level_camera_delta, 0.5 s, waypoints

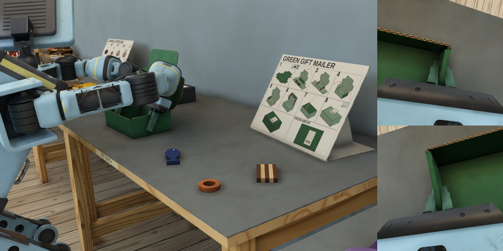R -177 441 1541, -40 88 -26, -54 0 84, 9. L -339 448 1728, -37 90 -22, -54 -1 84, 9. Base. Camera 473, -2 28 96, 100 6 0

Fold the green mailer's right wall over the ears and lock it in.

R502521498499502502499 L497512500495500510497 B500500500
